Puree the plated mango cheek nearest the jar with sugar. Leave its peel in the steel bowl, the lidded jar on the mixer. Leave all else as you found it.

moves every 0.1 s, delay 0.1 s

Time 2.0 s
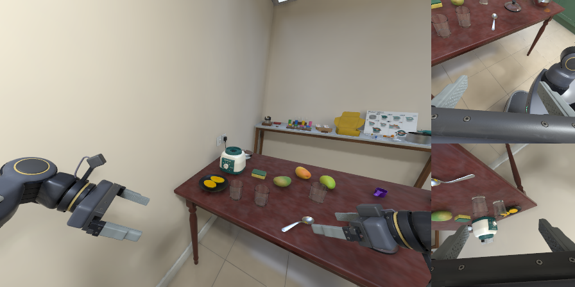C520 R579586330458562567411487456110e573552219 L457575325579559518528491405110e421549238 E499520

hold
R500499500 L500498500
R500495500e500496500 L500495500e500496500
R500491499e500491500 L500491499e500491500
R500486499e500485500 L500486499e500485499
R500482499e500482500 L500482499e500482500
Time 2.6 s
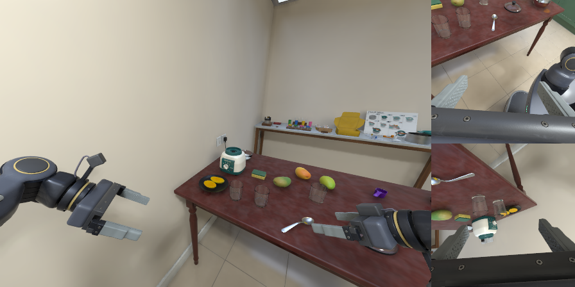C520 R579586330458562567411487456110e573552220 L457575325579559517528491405110e421549238 E499520

R500478500e500479500 L500478500e500479500
R500474500e500478500 L500475500e500478500
R500472500e500477500 L500472500e500478501
R500475500e500478500 L500475499e500478500
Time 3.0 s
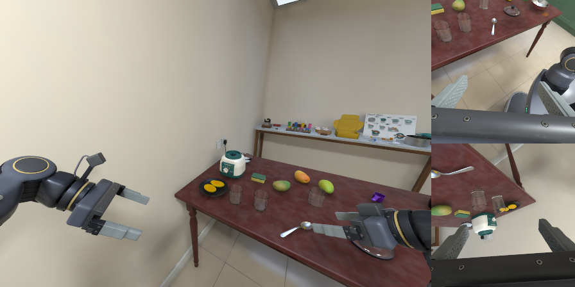C520 R579585330458562567411487456110e573552220 L457575325579559518528491405110e421549238 E499520

R500476500e500478500 L500476499e500478500
R500479499e500478500 L500479499e500478500
R500479499e500478500 L500479500e500478500
R500479499e500478500 L500479500e500478500
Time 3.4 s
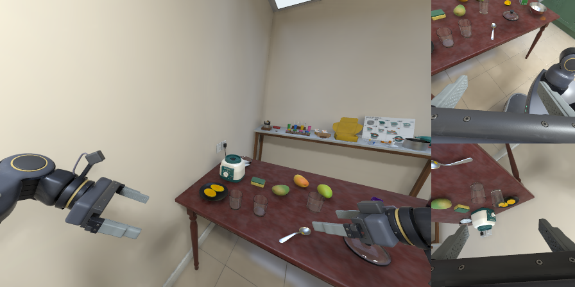C520 R579584330458562567411487456110e573552220 L457574325579559517528491405110e421549238 E499520

R500476500e500477500 L500476500e500477500
R500478500e500477500 L500477499e500477500
R500477500e500477500 L500477499e500477500
R500477499e500478500 L500477500e500478500
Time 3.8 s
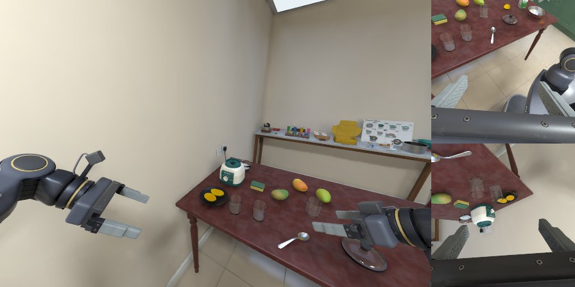C520 R579584330458562567411487456110e572552220 L457574325579559518528491405110e421549238 E499520

R500477499e500478500 L500477500e500478500
R500479499e500478500 L500479499e500478500
R500478500e500478500 L500478499e500478500
R500478500e500478500 L500478500e500478500
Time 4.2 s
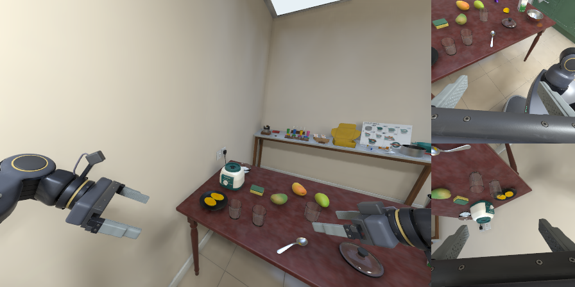C520 R579584330458562567411487456110e572552220 L457574325579559517528491405110e421549238 E499520

R500477500e500478500 L500478500e500478500
R500477500e500478500 L500478500e500478500
R500478499e500478500 L500478499e500478500
R500479499e500478500 L500478499e500478500
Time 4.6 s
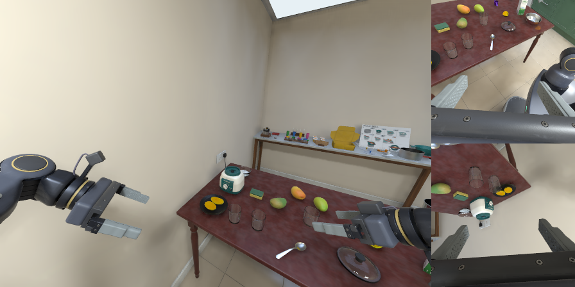C520 R579584330458562567411487456110e572552220 L457574325579559518528491405110e421549238 E499520

R500478499e500478500 L500478499e500478500
R500477500e500478500 L500478500e500478500
R500478500e500478500 L500478500e500478500
R500478500e500478500 L500478500e500478500
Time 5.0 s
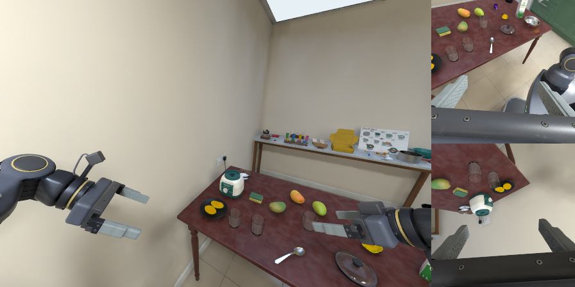C520 R579584330458562567411487456110e572552220 L457574325579559518528491405110e420549238 E499520

R500478499e500478500 L500477499e500478500
R500479499e500478500 L500478499e500478500
R500480499e500478500 L500480499e500478499
R500482500e500477500 L500483500e500477499
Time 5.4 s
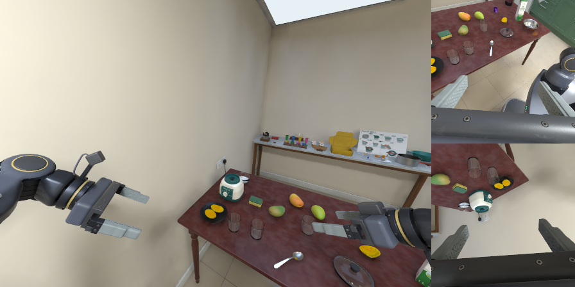C520 R579585330458562566411487456110e572552220 L457574325579559517528491405110e421549238 E499520

R500486500e500482500 L500487500e500482499
R500492500e500490500 L500491500e500490500
hold
L500498499
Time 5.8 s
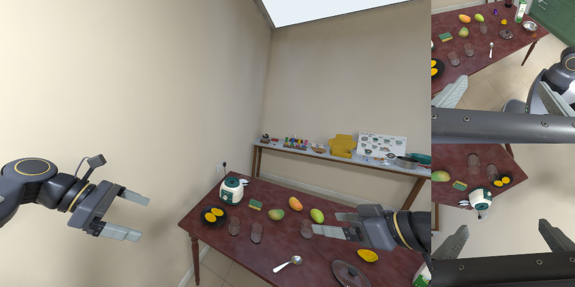C520 R579586330458562567411487456110e572552220 L457576325579559517528491405110e420549238 E499520

hold
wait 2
E491504
E468517
R500499499 E435533
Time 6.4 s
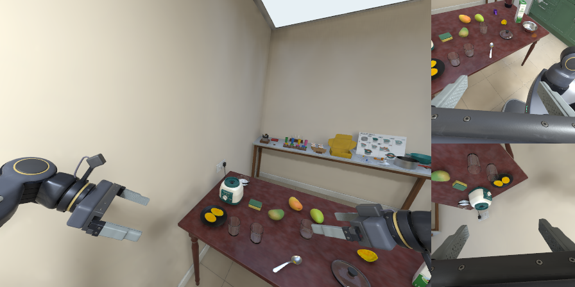C520 R578586331457562566412487455110e573552221 L456575325578559519530491405110e420549237 E498520

E407548
E396553
E407548
E436533
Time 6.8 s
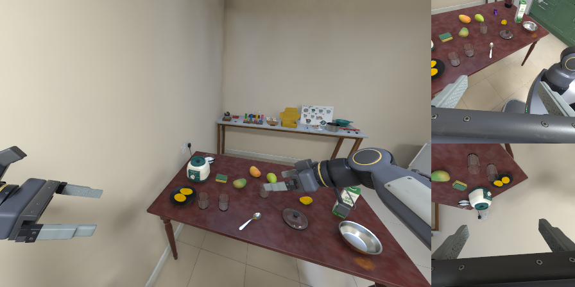C529 R545583350440562551429487431110e573549242 L430572307570559541556491418110e422546213 E481529

hold
hold
hold
hold
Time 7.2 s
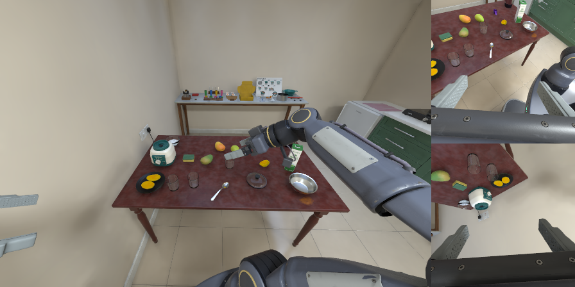C535 R519581357430562536445487417110e569547258 L416570291559559555573491432110e428544197 E469535

hold
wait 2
B505497494
B513490484
B524482471
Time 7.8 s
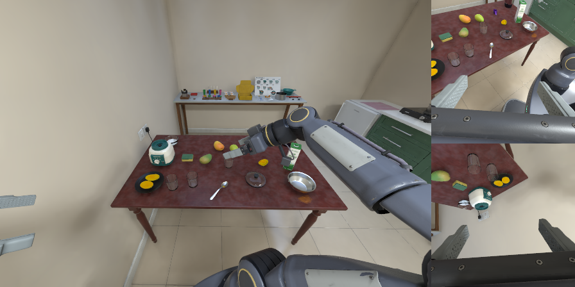C535 R518581357430562536446487417110e569547259 L415570291559559555573491432110e429544197 E469536

B533475460
B542468449
B546463442
B550460436
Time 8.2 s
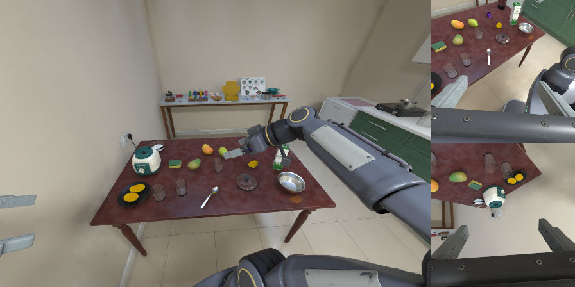C535 R518581357430562536446487417110e569547259 L416570291559559555573491432110e429544197 E469536

B554457431
B553457433
B551459436
B546463441
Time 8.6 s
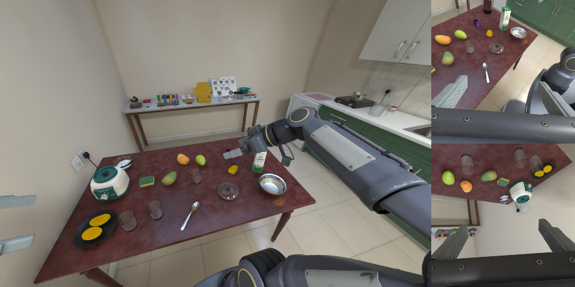C535 R518581357430562536446487417110e569547258 L416570290559559555573490432110e429544196 E469536

B541468448
B533474459
B525481469
B514490483
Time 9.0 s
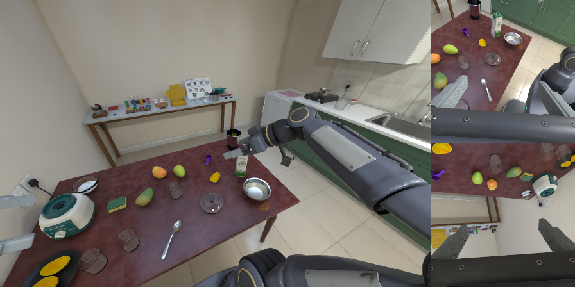C536 R518581356430562536446487417110e569547257 L416570290559559555573491432110e429544196 E469536

hold
hold
hold
hold
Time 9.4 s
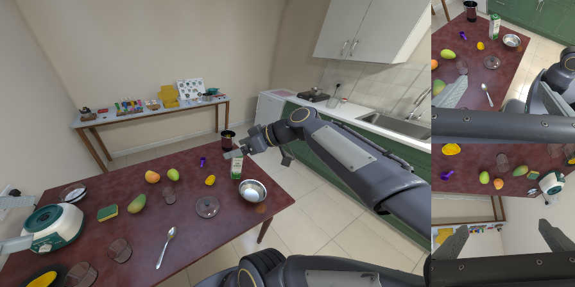C535 R518581356430562536446487417110e569547258 L416570290559559555573491432110e429544196 E469536

hold
hold
hold
E501500
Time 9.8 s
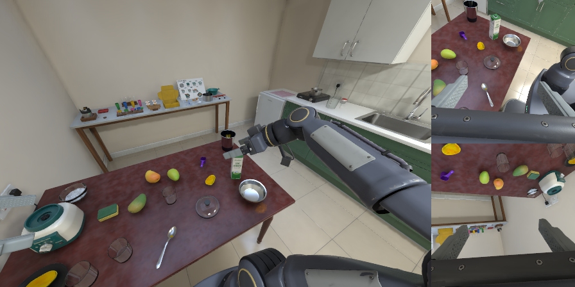C535 R518581357430562536446487417110e569547258 L415570290559559555573491432110e428544197 E469536

E516504
E545512
E580522
E607530
E617533
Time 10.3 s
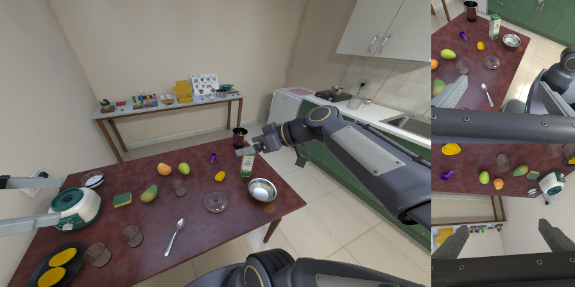C538 R535580354436562545435487425110e571546249 L424570302566559547563491423110e424544207 E476538

E607530
E578522
hold
hold
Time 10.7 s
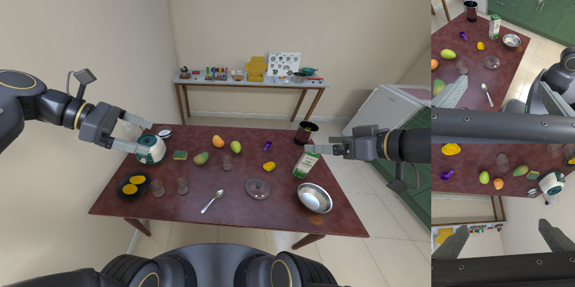C545 R584578329461562568409487461110e572544219 L462568330579559514524491403110e421541244 E502545

hold
hold
hold
hold
L501502500500500500460
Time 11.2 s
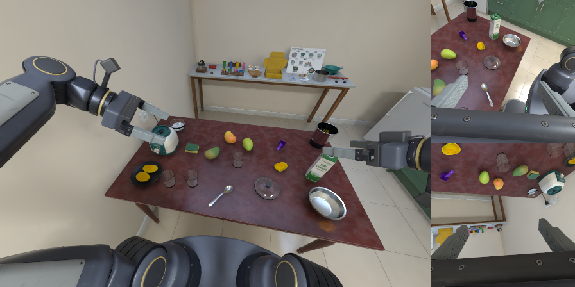C546 R590578323466562571407487467110e571544214 L468567332580559509517491402110e422541250 E506546

L504511500500498502460
L509524500500496503460
L514538500500493505500
L518547501500491507460
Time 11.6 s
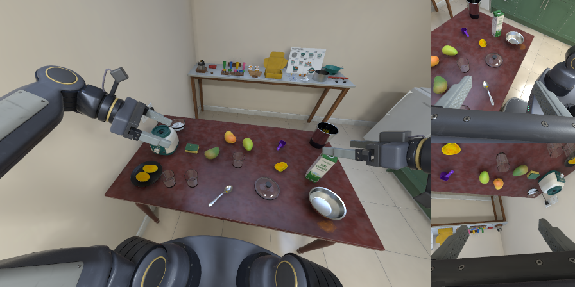C546 R590578323466562571407487467110e571544214 L470574333578561511521491403090e421541248 E506546

L520553501500490508460
L520554501500491508471
L519554502500491507500
L519554502500491507500
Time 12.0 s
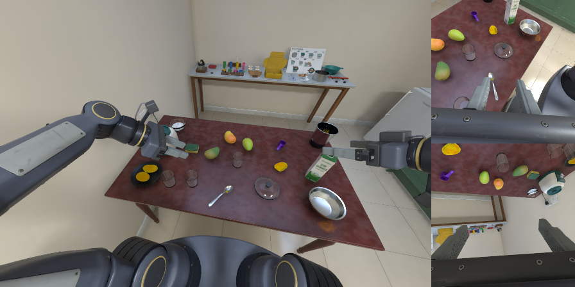C546 R590578323466562571407487467110e571544214 L479595333569569521534494406039e421542246 E506546

L518553502500491507500
L517554503500492506500
L517554504499493505500
L516554504499493505500
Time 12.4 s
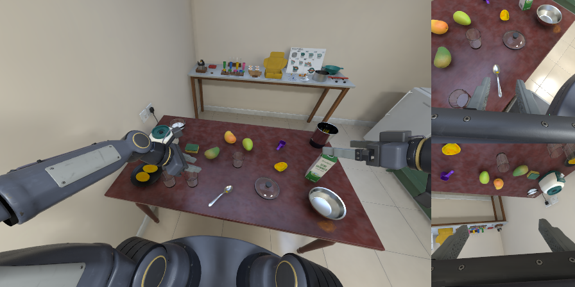C546 R590578323466562571407487467110e571544214 L486618334560575528545497411039e422541251 E506546

L515552504499493505500
L515552505500494504500
L515552506499494504500
L514554506499495504500
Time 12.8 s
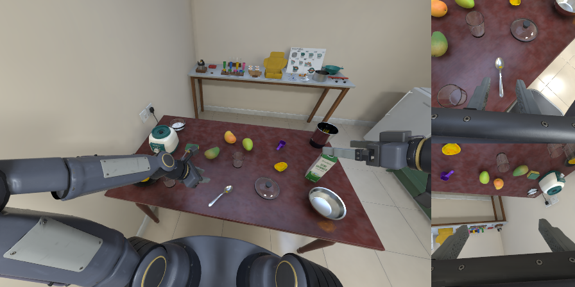C546 R590578323466562571407487467110e571544214 L493642337552579532554499416039e429539276 E506546

L514555506499495503500
L513554507499495503500
L513553507499495502500
L513552506499496502500
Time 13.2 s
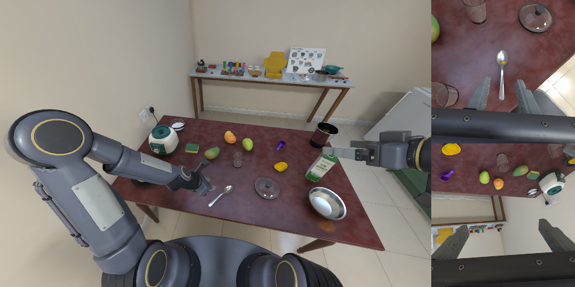C546 R590578323466562571407487467110e571544214 L499662339546582533559500419039e431547299 E506546

L511543506499496502500
L508533504499497502500
L504517502
L501506499
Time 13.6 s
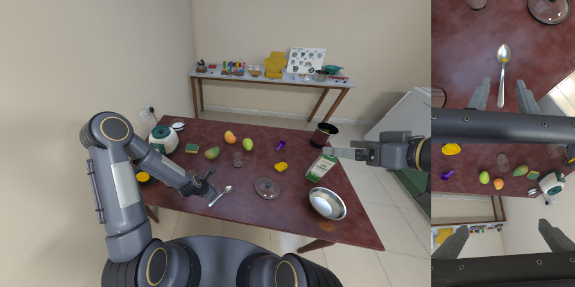C546 R590578323466562571407487467110e570544214 L503679341542584534563500422039e434564322 E506546

hold
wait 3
L499499499
L499498499
hold
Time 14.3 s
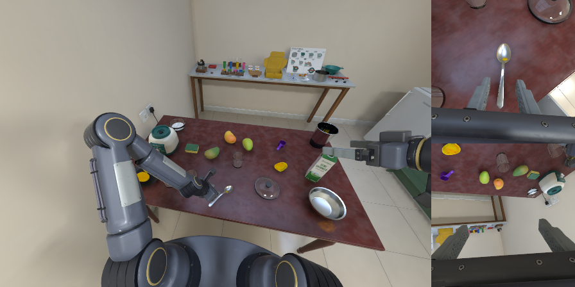C546 R590578323466562571407487467110e570544214 L503679341542584534563500422039e434565324 E506546

hold
hold
L503511501
L507523504
L512537508
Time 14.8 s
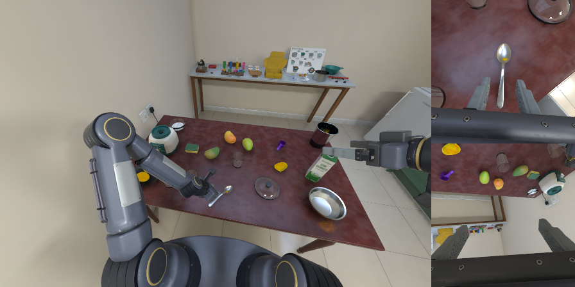C546 R590578323466562571407487467110e570544214 L504682341542584534563500422039e435570328 E506546

L515543510
L515543509
L513537509
L511528508e513530513
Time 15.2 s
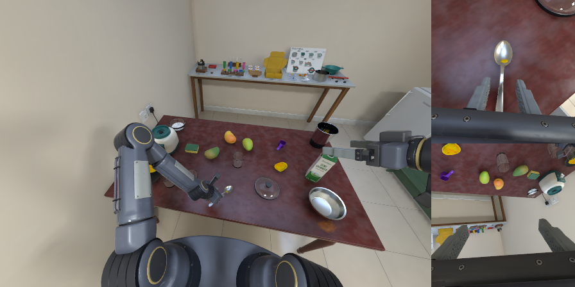C546 R590578323466562571407487467110e570544214 L510699345542584534563500422039e439590339 E506546

L509522507
L508516505
L505511504
L503505502
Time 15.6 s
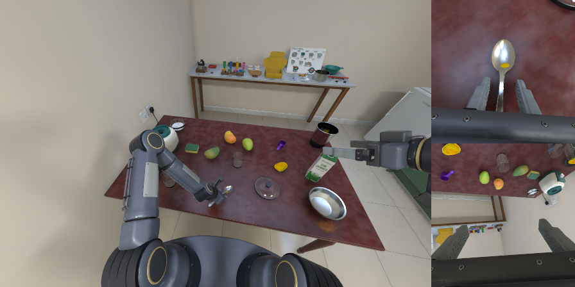C546 R590578323466562571407487467110e570544214 L513708348542584534563500422039e443597342 E506546

hold
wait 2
L499499499500500500460
hold
hold
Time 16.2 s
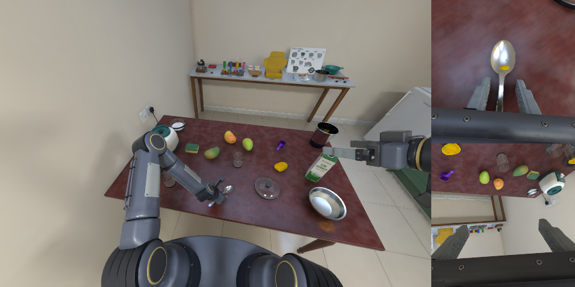C546 R590578323466562571407487467110e570544214 L514709349542584534563500422039e443597342 E506546

hold
hold
hold
hold
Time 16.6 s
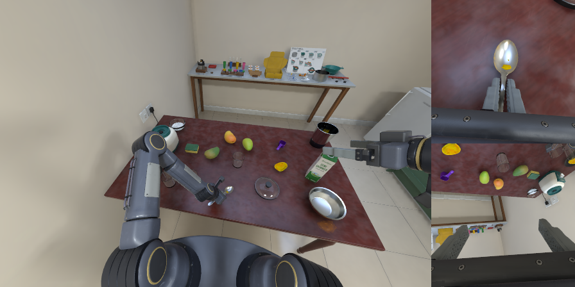C546 R590578323466562571407487467110e570544214 L514708349542584534563500422010e443597342 E506546

hold
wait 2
R499499499500500500460 L500489500
R499499499500500500460 L500479500500499500500
R499499498500500500460 L501470498499496498500
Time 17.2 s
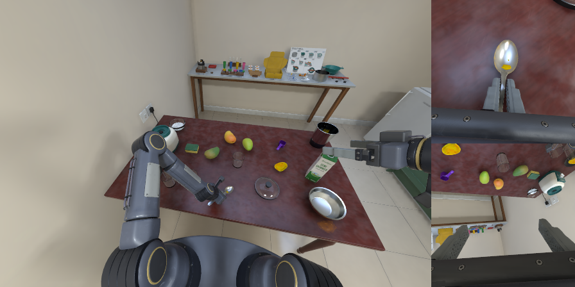C546 R590578323466562571407487467109e570544214 L514706349542584534563500422009e443593341 E506546

R499500498501500499460 L501469496498492496500
R497501498502497497460 L502472496497488494500
R494503498504494495460 L503477496497485493500
R490505497506491492460 L503480496496483492500
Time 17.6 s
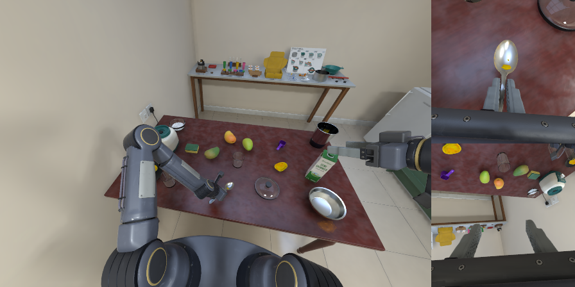C546 R589578323466562571407490464070e571544213 L515694348543583537572493431009e440586338 E506546

R488506497508488489460 L503481495496483492500
R486506496509487488466 L503480495496483492500
R487507496508487488500 L504481495496483492500
R486507496509487488500 L504480495496482491500
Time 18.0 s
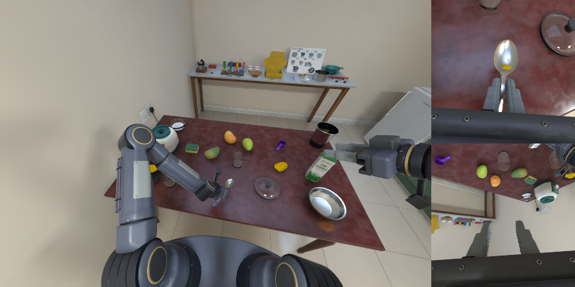C546 R585581323463559572413505451031e572546210 L516688346542580542584483448009e438586337 E506546

R486507496508487488500 L503481495496483492500
R486506496509487489500 L503480495496483493500e501493498
R487507496509487488500 L503480495495483493500e503490497
R486507496509487488500 L503479494495483493500
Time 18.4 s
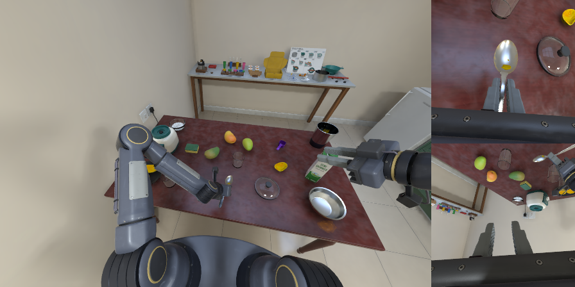C546 R579584321459557572428528437026e575550206 L518679344540579548592469475009e437583336 E506546

R485507496508487488500 L502479494494484494500
R485507496509487488500 L502478494493485495500
R485508496509487489500 L503477495493485496500
R484508495509486489500 L503476494492485497500
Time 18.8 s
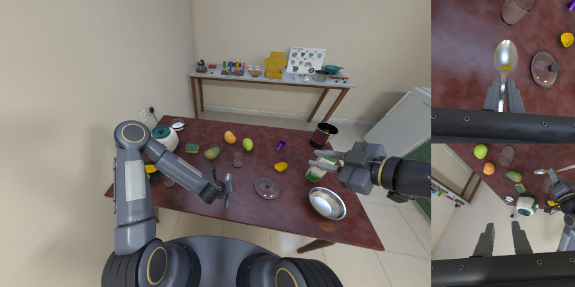C546 R574587320456556571444545430026e578552204 L518672343536580549592461496009e438579334 E506546

R483507495509487488500 L502475494491486497500
R483507495509487488500 L502475494490487498500
R482507495509487489500 L502474493489487498500
R482508494508486489500 L502473493487488499500
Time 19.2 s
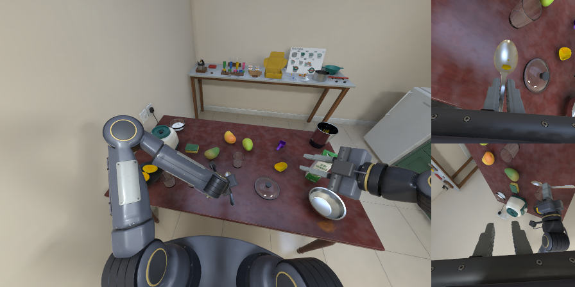C546 R568591319452554569467562429026e581555202 L520662341529584545589459520009e438571329 E506546

R481508494509487489500 L502473493487488499500
R480508494509487489500e514510498 L501472492486489500500e493493491
R480508494509487489500 L502471491484490501500
R480507494509486489500 L502470491483491502500
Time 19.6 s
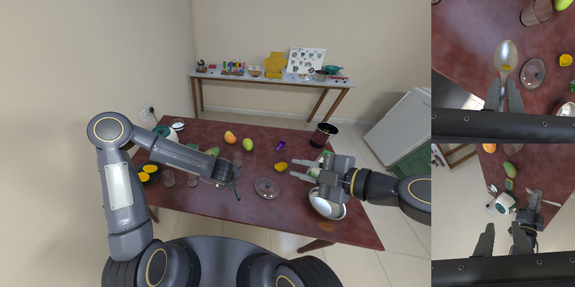C546 R560594317448554566491574433026e586559200 L521651338523591534583463542009e436565324 E506546

R479508494509486489500 L502469491483491502500
R478508494509486489500 L502468491482491502500
R478508493509486490500 L502468491482492502500
R478508493509486490500 L502467490482492502500e503504504
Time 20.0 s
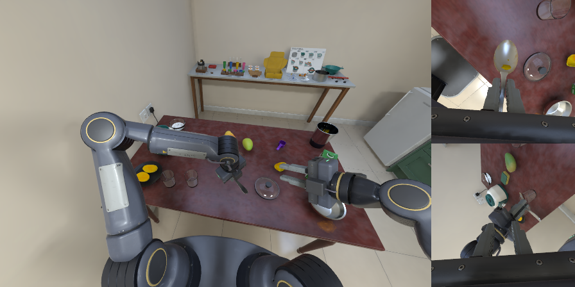C546 R551598315443554562518582445026e593562201 L522636334517598510577480561009e435564324 E506546

R480508493509487490500 L502468490483492502500
R483507494507489491500 L502474492486493501500
R486505495506492493500 L501480494489494501500
R492503497503495496500 L500489496494497501500
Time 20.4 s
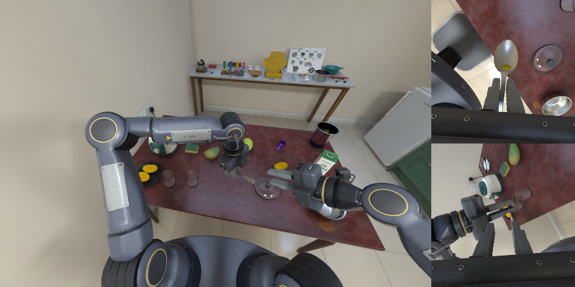C546 R544601313440555558536584458026e596563202 L523625331515599492571495571009e437565324 E506546

L500495498
R499499499 L500499499500500500500
hold
R499499499
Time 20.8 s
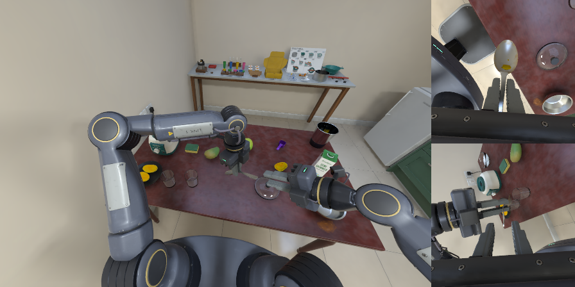C546 R542602312439555557540583462026e597563203 L523623330514598487569500573009e438565325 E506546

hold
R499499499 L499500499
R499499498 L498500499
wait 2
R499499499
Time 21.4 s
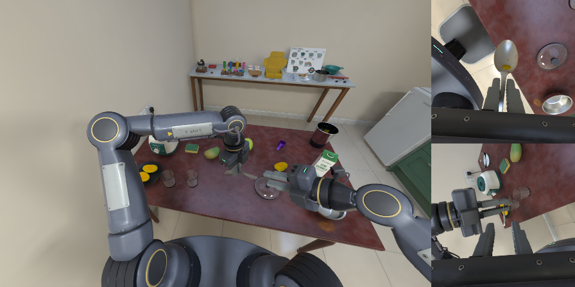C546 R542601312439555557540583462026e597563203 L523623330514598487569500573009e437565325 E506546

hold
R497501501
R493506504
R487511509501501499500
R482515513501502499500
R479517515501502499500
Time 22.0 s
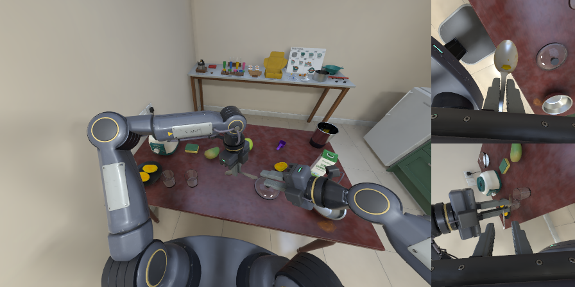C546 R539604314440555558540583462026e597561206 L523623330514598487569500573009e437565325 E506546

R479518516501501499500
R481517515501501499500
R485513512
R490508507501501500500
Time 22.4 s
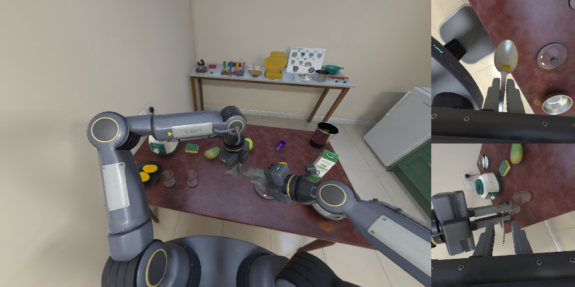C546 R532611321442556559541583462026e597552219 L523623330514598487569500573009e437565324 E506546

hold
R499500499
hold
hold
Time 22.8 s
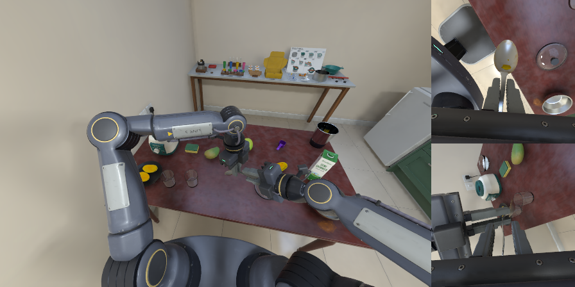C546 R529613323442555560541583462026e597550224 L523623330514598487569500573009e437565324 E506546

R499499499500500500474
hold
hold
hold
hold
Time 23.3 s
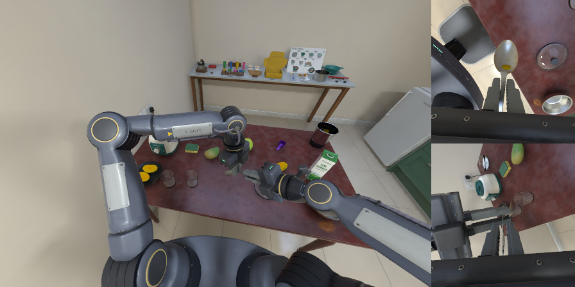C546 R529613323442555560540583462005e597550224 L523623330514598487569500573009e437565324 E506546

hold
R499500499501500499500
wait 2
L500499499499499501536
hold
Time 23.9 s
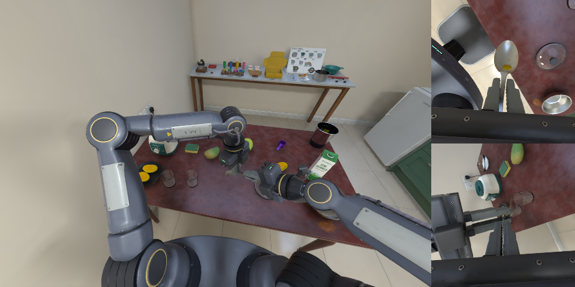C546 R529613323442555560540583462002e597550224 L523623330515598488569499572009e437565324 E506546

hold
L499500499499500500500
R500499499
hold
